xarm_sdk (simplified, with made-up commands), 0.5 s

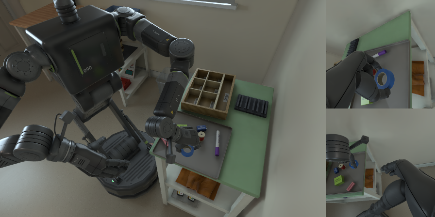R 396 -182 1030, -18 69 -70, 97 -1 -26, 96, tips 15 -12 123, 21 106 124, 4 106 125, -13 107 122, -28 104 102. L 521 51 884, -11 9 -99, -62 -78 0, 30, tips 15 -15 124, 15 -76 125, 6 -44 65, -10 -41 57, -21 -40 52. Base. Camera 739 -277 1565, -48 46 -74, 73 68 -5
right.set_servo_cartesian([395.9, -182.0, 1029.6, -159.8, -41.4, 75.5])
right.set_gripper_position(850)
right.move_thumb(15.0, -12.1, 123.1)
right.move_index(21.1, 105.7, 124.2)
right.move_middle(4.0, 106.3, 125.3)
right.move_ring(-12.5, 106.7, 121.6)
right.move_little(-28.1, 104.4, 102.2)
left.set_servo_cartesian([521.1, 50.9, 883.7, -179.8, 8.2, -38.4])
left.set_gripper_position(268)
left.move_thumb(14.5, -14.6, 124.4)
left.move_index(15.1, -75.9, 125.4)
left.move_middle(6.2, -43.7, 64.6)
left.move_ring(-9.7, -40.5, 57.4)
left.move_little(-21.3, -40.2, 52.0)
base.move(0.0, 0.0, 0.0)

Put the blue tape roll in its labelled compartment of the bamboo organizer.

right.set_servo_cartesian([396.0, -181.9, 1029.7, -159.8, -41.4, 75.5])
left.set_servo_cartesian([517.0, 63.4, 884.6, -179.9, 7.8, -37.9])
left.set_gripper_position(138)
left.move_thumb(16.5, -28.6, 122.4)
left.move_index(16.4, -62.2, 123.3)
left.move_middle(6.2, -44.7, 62.6)
left.move_ring(-10.6, -42.3, 55.7)
left.move_little(-21.6, -42.1, 51.2)
base.move(-0.1, 0.1, 0.0)
